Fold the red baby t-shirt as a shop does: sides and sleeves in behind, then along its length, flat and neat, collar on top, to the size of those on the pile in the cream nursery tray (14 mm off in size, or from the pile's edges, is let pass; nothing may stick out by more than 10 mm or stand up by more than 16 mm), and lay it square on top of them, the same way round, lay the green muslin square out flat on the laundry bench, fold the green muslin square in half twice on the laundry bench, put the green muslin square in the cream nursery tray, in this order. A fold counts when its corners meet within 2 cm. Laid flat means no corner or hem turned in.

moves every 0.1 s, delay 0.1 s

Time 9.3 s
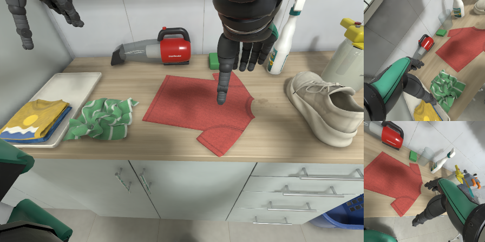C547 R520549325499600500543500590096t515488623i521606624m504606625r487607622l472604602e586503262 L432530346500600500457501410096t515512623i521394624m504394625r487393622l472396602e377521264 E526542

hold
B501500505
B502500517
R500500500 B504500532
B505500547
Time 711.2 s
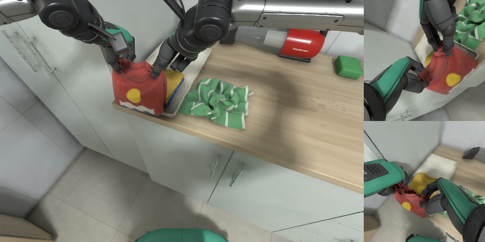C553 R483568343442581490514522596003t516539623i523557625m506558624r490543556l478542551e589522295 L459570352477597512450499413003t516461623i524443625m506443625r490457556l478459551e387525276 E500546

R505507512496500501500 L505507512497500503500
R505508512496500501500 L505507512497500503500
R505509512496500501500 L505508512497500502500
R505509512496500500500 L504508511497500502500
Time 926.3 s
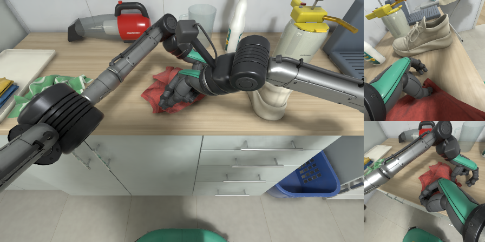C552 R489578325437575479492521597000t516547622i524553625m506554624r490543556l478542551e602552283 L519599362514594468406503467047t515484624i524422625m506423625r490460566l478461559e449559299 E500546

L500500500
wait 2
L499500499
L498500499500500501500t500494500i499503500m500503500r500500499
L497501499t500498500i500502500m500502500
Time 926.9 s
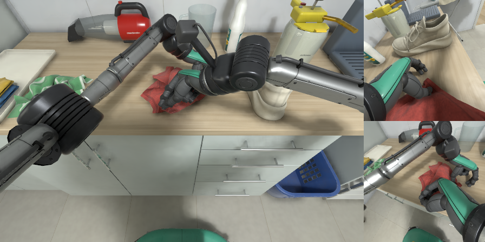C552 R489578325437575479492521597000t516547622i524553625m506554624r490543556l478542551e602552283 L519599362513594468406502467046t515483624i524422625m506423625r490460566l478461559e449559299 E500546

L497500499t500496500i500505500m500505500e494499501
L496500499500500499500t499496500i500505500m500505500
L496500499i500505500
L497500499t499497500i500505500m500505500
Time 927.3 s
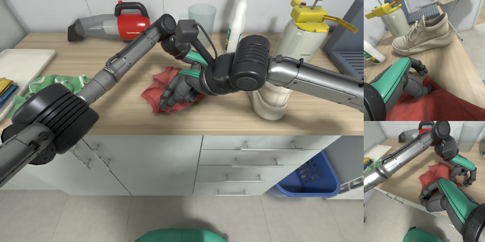C552 R489578325437575479492521597000t516547622i524553625m506554624r490543556l478542551e602552283 L517599361513594468406502467035t516478624i524428625m506428625r490460566l478461559e447559299 E500546

L497500499t499497500i500505500m500505500
L497500499500500499500t500497500i500505500
L497500499t500495500i500505500m500505500
L496500498501500498500t499497500i500505500m500505500
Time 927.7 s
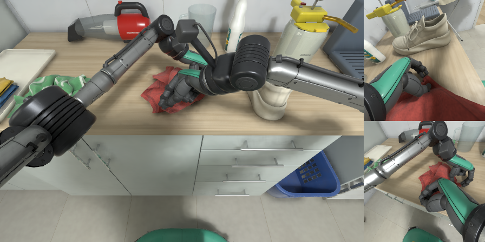C552 R489578325437575479492521597000t516547622i524553625m506554624r490543556l478542551e602552283 L516599361514594468406503467025t516473624i524433625m506433625r490460566l478461559e445560298 E500546

L496500498501500497500t499495500i500505500
L496500499501500496500t499497500i500505500m500505500
L496500499502500495500i500505500m501505500
L497500498502500494500t499498501i500505500
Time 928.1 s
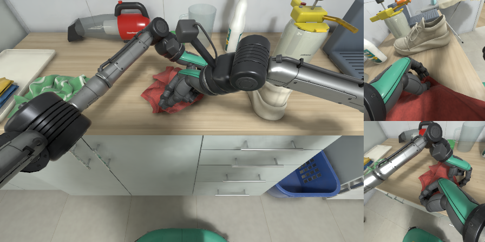C552 R489578325437575479492521597000t516547622i524553625m506554624r490543556l478542551e602552283 L515599360518594470406508467013t516468624i524439626m506439625r490460566l478461559e442563297 E500546

L496501498502500494500t499497501i500504500m500504500
L497500499501501496500t500497501i500503500
Lm500501500
Lt500492497i499506498m500505498
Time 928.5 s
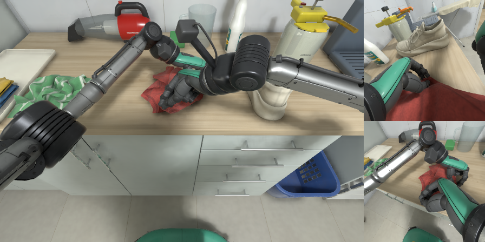C552 R489578325437575479492521597000t516547622i524553625m506554624r490543556l478542551e602552284 L514598360525593472406515468005t516464625i524444626m506444625r490460566l478461559e439566296 E500546

Lt501483494i498510497m499509496r500500497l501500497
Lt502479491i497512496m499511495
Lr500500497
Lt502480492m500509496r500500497l501499498
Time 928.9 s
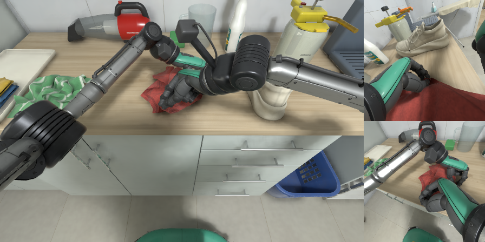C552 R489578325437575479492521597000t516547622i524553625m506554624r490543556l478542551e602552283 L514599360525593472406515468000t516460624i523448625m506447624r490460563l479461556e439566296 E500546

Lr500500497l501499498
Li498511495l500500498
Lt502479491m499510495r500500497l500500498
Ll500500498
Lr500499498l500499498
Lr500499498
Ll500499499
L499497500500499501500r499499499l500499499
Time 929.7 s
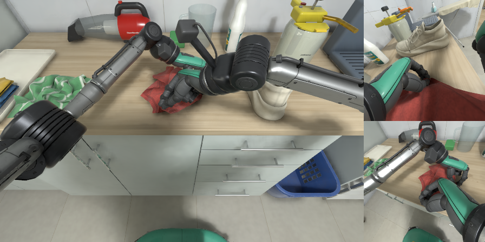C552 R489578325437575479492521597000t516547622i524553625m506554624r490543556l478542551e602552283 L514599360525593472406515468000t516460624i523448625m508447625r491460558l479460552e439566295 E500546

L498494500
L497491501499499502500r499499499l500499499
L497489501499498503500r500498499
L497489501499498504500
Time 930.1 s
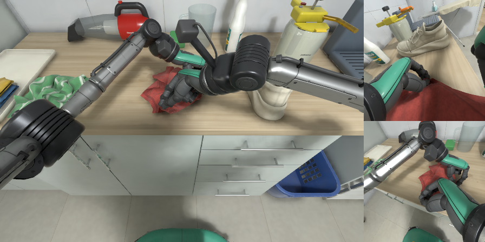C552 R489578325437575479492521597000t516547622i524553625m506554624r490543556l478542551e602552283 L513596360523593472407513467000t516460624i523448625m508447625r490459557l478458551e439565296 E500546

L497488501499498504500
L497488501498498504500
L497489501498499503500
L497490501499499503500
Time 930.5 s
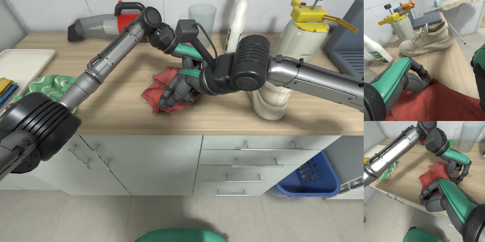C552 R489578325437575479492521597000t516547622i524553625m506554624r490543556l478542551e602552283 L511591361519594470407507464000t516460624i523448625m508447625r490457556l478458551e438562297 E500546

L498492500
L499496500
L499498500500500501500
hold
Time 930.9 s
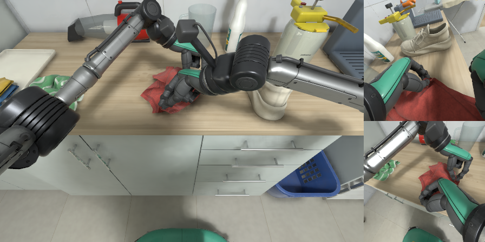C552 R489578325437575479492521597000t516547622i524553625m506554624r490543556l478542551e602552283 L510588361516594470407504463000t516460624i523448625m508447625r490457556l478458551e438560298 E500546

hold
hold
hold
R501498500501500500500 L498497500500498500500
R502497500501500499500 L496495501500497499500
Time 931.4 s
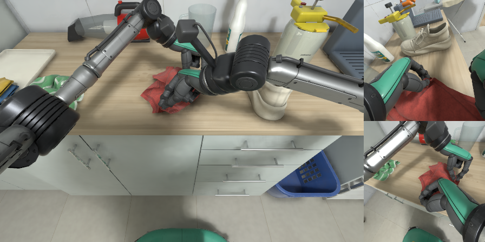C552 R489578325437575479492521597000t516547622i524553625m506554624r490543556l478542551e602552283 L510588361516594470407503462000t516460624i523448625m508447625r490457556l478458551e438560298 E500546

R502495500502500499500 L494493502501496499500
R502495500502499499500 L493492501501496499500
R503495500502499499500 L492491501501496499500
R503494501502500499500 L491490501501495500500
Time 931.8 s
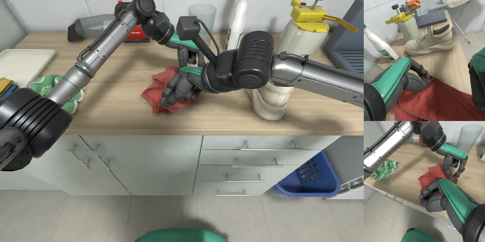C552 R491576325438576480491518598000t516547622i524553625m506554624r490543556l478542551e603551283 L508585362519594472410505457000t516460624i523448625m508447625r490457556l478458551e435561298 E500546

R503493501503500498500 L490490501501495500500
R503493502503500498500 L489489501501495499500
R503493502503500499500 L487488502501494499500
R503492502503499499500 L486487502502494499500
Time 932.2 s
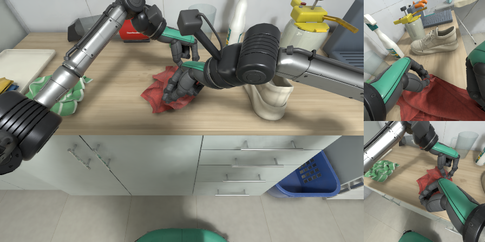C552 R492573326440578484492514599000t516547622i524553625m506554624r490543556l478542551e603549283 L503580362522594475414507450000t516460624i523448625m508447625r490457556l478458551e430561296 E500546

R504492502503499498500 L485487501502494499500
R504492503503500498500 L484487501501493499500
R504490503504500497500 L482486501502492499500
R505489504505499496500 L480485501503491498500
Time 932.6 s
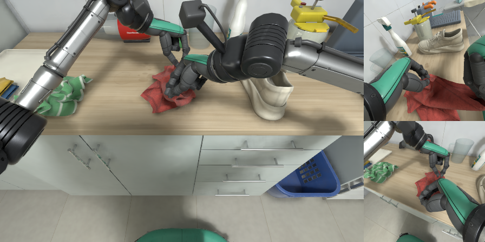C552 R494570327442581487491510599000t516547622i524553625m506554624r490543556l478542551e604548283 L496575363525595480419509442000t516460624i523448625m508447625r490457556l478458551e423562294 E500546

R505490505506499496500 L477484501503490498500e476499490
R505489506506499496500 L474484500502489498500
R506488506506500496500 L473483499502489497500
R506489506506500496500 L473483498503489497500
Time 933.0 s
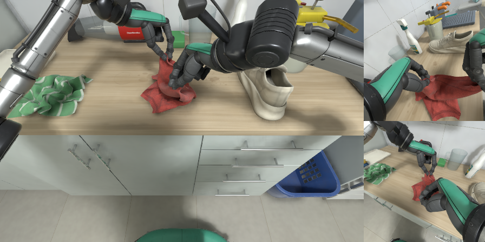C552 R496565330448585494490502600000t516547622i524553625m506554624r490543556l478542551e604545284 L486568364531595489430515430000t516460624i523448625m508447625r490457556l478458551e414562290 E500546

R505488507506499496500 L473483498503489498500
R504487507506499496500 L474483497503489498500
R503486507507500496500 L476483495504489498500
R501485507508501497500 L476483493505490498500
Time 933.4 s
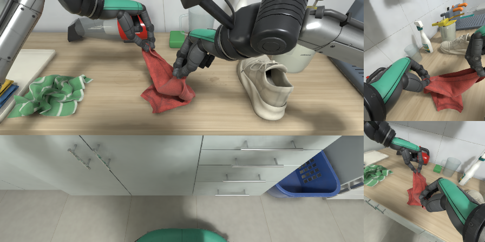C552 R499560333453588501490493599000t516547622i524553625m506554624r490543556l478542551e604542284 L474560363535594500444521420000t516460624i523448625m508447625r490457556l478458551e404562284 E500546

R500485506508501497500e497491504 L476482491505490498500
R500484506508501496500e498490504 L476483490505490499500
R499484507508501496500 L478483490505491499500
R498484508509501496500 L479483489505491498500
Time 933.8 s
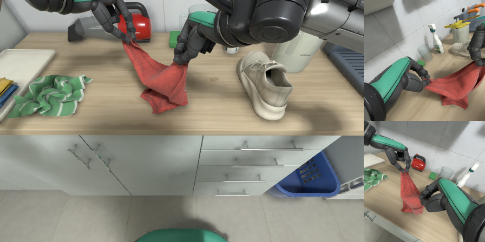C552 R499554337458590513490481598000t516547622i524553625m506554624r490543556l478542551e603539286 L464553360536592513457529414000t516460624i523448625m508447625r490457556l478458551e395561276 E500546

R498485507509501497500 L481484489505490498500
R498484506508500497500 L483485490505491499500
R499485506507500497500 L486485491505493499500
R500485507507501498500 L488486491505494499500
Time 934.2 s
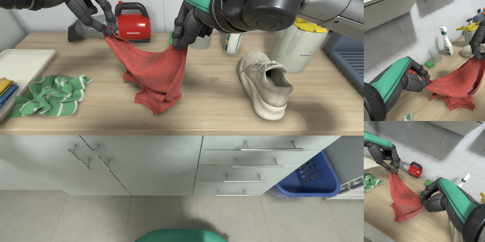C552 R498547340463589524490470595000t516547621i524553625m506554624r490543556l478542551e601536288 L456546356536590526470537412000t516460624i523448625m508447625r490457556l478458551e388560268 E500546

R500486506507501498500 L489487492504495500500
R500487505506500498500 L490487493504496500500
R500487505506500499500t501514494 L490488493504496499500
R500487505506500499500 L491488493503496499500
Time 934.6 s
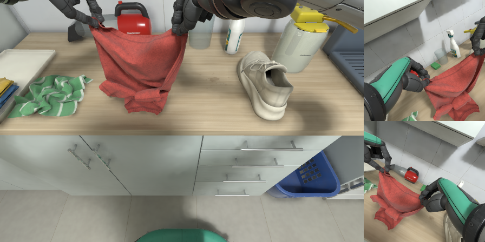C552 R498541343465588533489461592000t516547621i524553625m506553624r490543556l478542551e599534290 L451540353535587534477543413000t516460624i523448625m508447625r490457556l478458551e383557263 E500546

R500488504505500499500 L492489494503496500500
R500489504505500499500m500491496e498494501 L493490494503496500500
R500490504505500499500i498491496e500493500 L494490494503497500500
R500490504505500499500 L496491495503497499500
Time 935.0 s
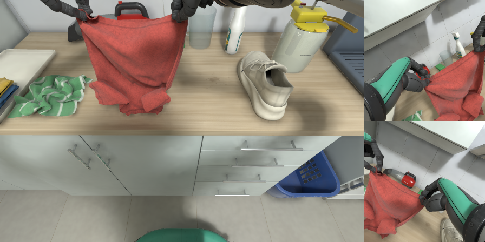C552 R498536346467585540489454588000t516547622i524553625m506553624r490543556l478542551e599532290 L448535350533585540483548414000t516460624i523448625m508447625r490457556l478458551e381555259 E500546

R500490504505501499500t501515493 L496492495503497499500
R500491503504501499500i497491496m499491495 L497493496503497500500
R500492502503500499500 L497493496503497500500
R500493502503500499500 L498494496502498500500
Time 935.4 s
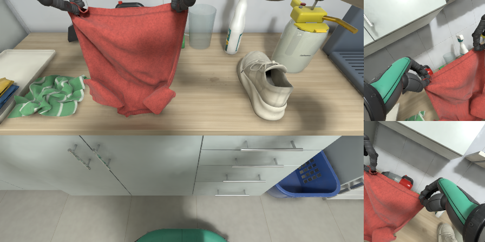C552 R499532347469583546489449585000t517547622i524552625m506553624r490543556l478542551e598530290 L446532349532583546487552415000t516460624i523448625m508447625r490457556l478458551e379554256 E500546

L499496498501499500500
R500499501
hold
hold
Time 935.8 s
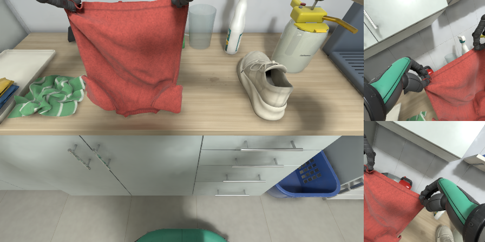C552 R499530348469582547488447584000t516547622i524553625m506553624r490543556l478542551e598530291 L446530348531582548488553416000t516460624i523448625m508447625r490457556l478458551e379554255 E500546

hold
hold
hold
hold
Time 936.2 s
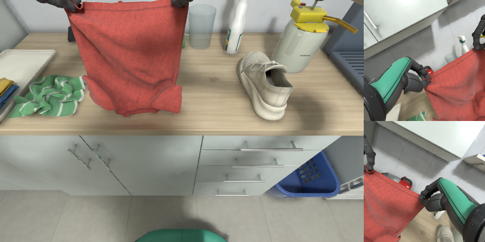C552 R498531348469582547488447584000t516547622i524553625m506553624r490543556l478542551e598530291 L446530348531582548488553416000t516460624i523448625m508447625r490457556l478458551e379554255 E500546

hold
hold
hold
hold
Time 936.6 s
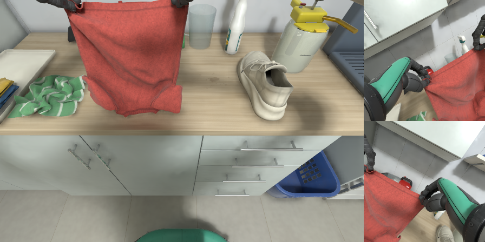C552 R498531348469582547488447584000t516547622i524553625m506553624r490543556l478542551e598530291 L446530348531582548488553416000t516460624i523448625m508447625r490457556l478458551e379554255 E500546

hold
hold
L501500500
R502499500 L502500500 B500501500
R504499500 L503500500 B499503500
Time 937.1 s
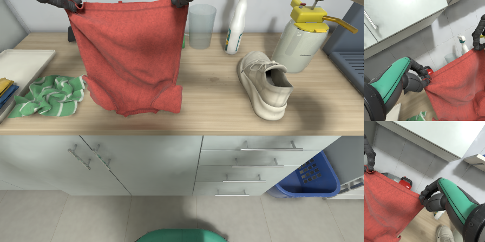C552 R499531348469582547488447584000t516547622i524553625m506553624r490543556l478542551e598530291 L446531348531582548488553416000t516460624i523448625m508447625r490457556l478458551e379554255 E500546

R505500501 L505500501 B498505500
R505500501 L506499501 B498507500
R507499502 L507499502 B498508500
R510500503 L509500503 B497510500
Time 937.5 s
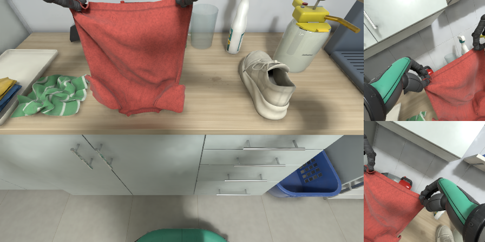C552 R501530349469582547488447584000t516547622i524553625m506553624r490543556l478542551e600530290 L448530349531582548488553416000t516460624i523448625m508447625r490457556l478458551e380554258 E500546

R512500503 L511499503 B497511499
R512499502 L512499502 B497512499
R512499503 L513500503 B496513500
R514500504 L514500504 B496515500
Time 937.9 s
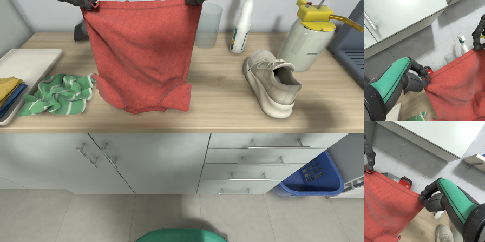C552 R506531350469582547488447584000t516547622i524553625m506553624r490543556l478542551e604531287 L453531350531582547488553416000t516460624i523448625m508447625r490457556l478458551e383556263 E500546

R514499504 L514499503 B496515500
R514500504 L514499503 B496515500
R516500504 L515499504 B496516499
R516500504 L516499504 B496516499
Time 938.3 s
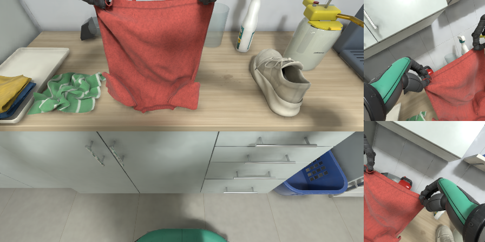C552 R513531352469582547488447584000t516547622i524553625m506553624r490543556l478542551e608532283 L460531352531582547488553416000t516460624i523448625m508447625r490457556l478458551e388557269 E500546

R514500504e510498489 L515500504 B496515500
R514499503 L514500503 B496514500
R514499503 L514499503 B496514499
R514500503 L513499503 B496513500
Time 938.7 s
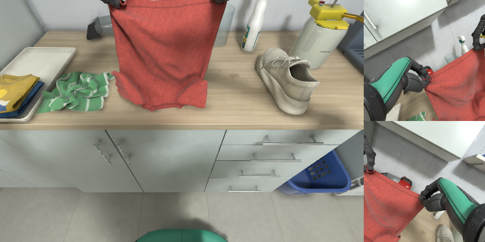C552 R519531354469582548488447584000t516547622i524553625m506553624r490543556l478542551e612531278 L466531354531582547488553416000t516460624i523448625m508447625r490457556l478458551e392558274 E500546

R512500504 L512499503 B497512500
R510499503 L511500502 B497511500
R510500503 L509500503 B497510500
R508500502 L508499502 B498508500
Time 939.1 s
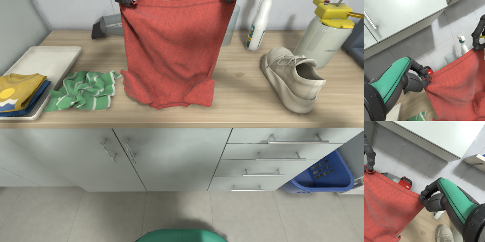C552 R524531355469582547488447584000t516547622i524553625m506553624r490543556l478542551e615532275 L471531355531583547488553416000t516460624i523448625m508447625r490457556l478458551e396558279 E500546

R506499501 L506499501 B498506499
R505500501 L505500501 B499504500
R504500501 B499503500
R502500501500499500500
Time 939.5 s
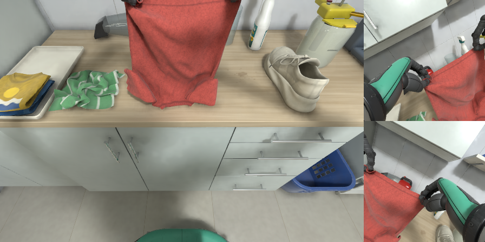C552 R526531356469582548488447584000t516547622i524553625m506553624r490543556l478542551e616532273 L474531356531582548488553416000t516460624i523448625m508447625r490457556l478458551e397558281 E500546

L500500500
hold
hold
hold
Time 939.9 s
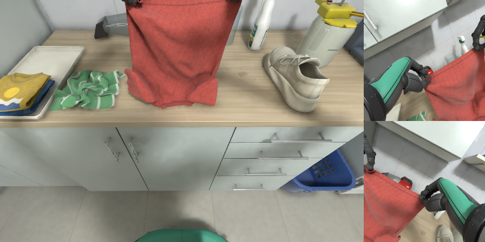C552 R527531356469582547488447584000t516547622i524553625m506553624r490543556l478542551e616532272 L474531356531582547488553416000t516460624i523448625m508447625r490457556l478458551e397558281 E500546

hold
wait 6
R500494498 L500494498
R500488497 L500488497
R501485496500501499500 L500485496500499501500
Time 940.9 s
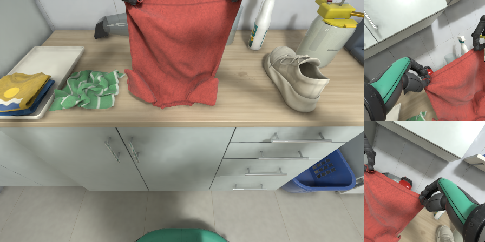C552 R526530356468582547488447584000t516547622i524553625m506553624r490543556l478542551e616532272 L474530355531582547488553416000t516460624i523448625m508447625r490457556l478458551e398558281 E500546

R501485495 L500485496
R500484495 L501484495
R500484494500500499500 L501484493500500501500
R500484493 L501484492501499501500
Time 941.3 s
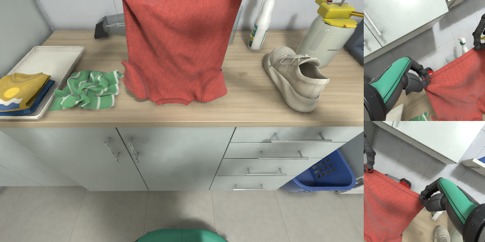C552 R527523354470583547488447584000t516547622i524553625m506553624r490543556l478542551e615530273 L474523354530583548488553416000t516460624i523448625m508447625r490457556l478458551e399555284 E500546

R500485492501501499500 L500485492
R500487491501501499500 L500488491500499501500
R500490490 L500490490
R500493488499500499500 L501492489499500501500
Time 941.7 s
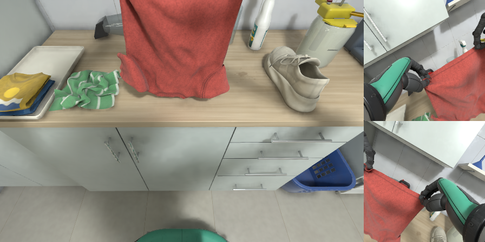C552 R527517351471583548488447584000t516547622i524553625m506553624r490543556l478542551e614527274 L474517350528583549489553416000t516460624i523448625m508447625r490457556l478458551e400551286 E500546

R501494486498500499500 L500494487498500501500
R501495483497501499500 L500495483497500501500
R500496481496501499500 L500495480497500501500
R499496479496500499500 L500496478497499501500
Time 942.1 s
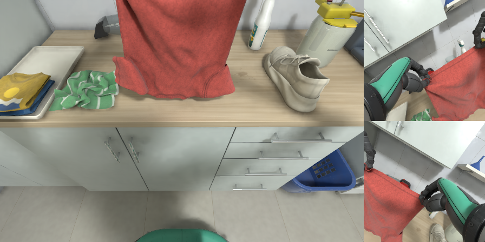C552 R527515344473584546488449585000t516547622i524553625m506553624r490543556l478542551e615525273 L474515344527584546488551415000t516460624i523448625m508447625r490457556l478458551e400548287 E500546

R500496478496500499500e503491494 L500497478496499501500
R500497478496500499500 L500497479496500501500
R500497479496500498500 L500497480496500501500
R500498484496500498500 L500499483496500501500e498488500
